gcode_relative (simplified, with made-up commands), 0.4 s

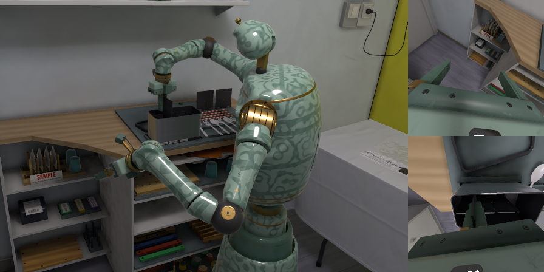R 484 -155 151, 0 0 -100, -66 -75 0, 3. L 535 299 92, 71 -41 -57, -49 -87 1, 110. Base. Camera 103 1429 782, 11 -90 -42, -99 -15 7

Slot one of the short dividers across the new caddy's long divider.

T1 G91 G1 X0.4 Y-0.4 Z-9.0 A0.0 B0.2 C-3.8 S0.0
